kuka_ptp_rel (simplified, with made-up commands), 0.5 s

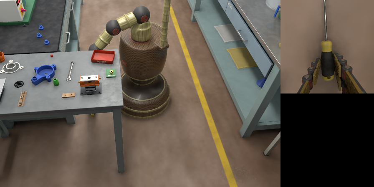R joints 19 106 22 43 29 8 -107, 492 -140 25, 5 5 -100, -86 52 -2, 32. Torso joints 8. Base. Camera 1146 1310 1974, -44 -51 -74, -77 63 2

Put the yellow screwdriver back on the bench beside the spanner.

PTP_REL {A1 0.45, A2 -4.13, A3 4.53, A4 0.17, A5 7.25, A6 -0.30, A7 -6.16}
GRIP(0.0)
SET_torso({t1 1.3})
